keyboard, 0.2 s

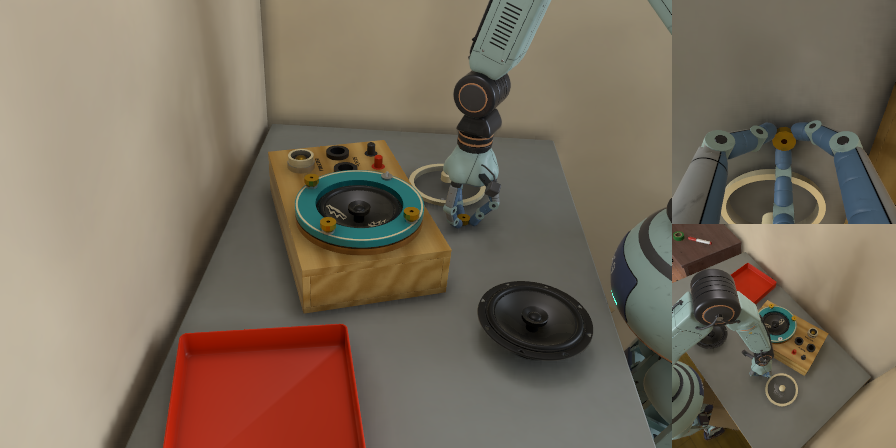R 241 673 981, 0 100 0, -96 0 29, 18, tips 0 -17 146, 15 9 146, -15 8 146. Base. Camera 688, 0 58 82, 100 -1 0

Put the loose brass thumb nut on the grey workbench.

> e1 x13 thumb 0 -9 4 index 14 8 7 middle -13 4 6
